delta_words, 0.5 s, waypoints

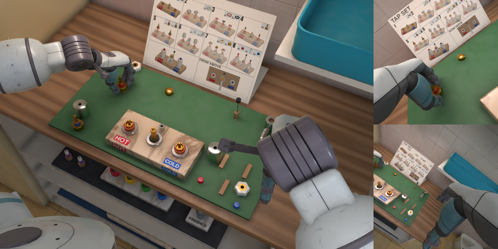R 169 679 404, 0 100 0, 39 0 92, 119, tips 21 -14 152, 30 130 154, 6 130 155. L -235 1005 920, 1 100 -1, -57 0 -82, 27, tips 22 -33 153, 34 -81 154, 9 -80 155. Base. Camera 1043, -1 80 60, 100 1 0

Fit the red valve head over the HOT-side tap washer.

R right 0 L right 12 up 50 near 54 ccw 15 close 16t502478494i499509497m499512496 B500500500
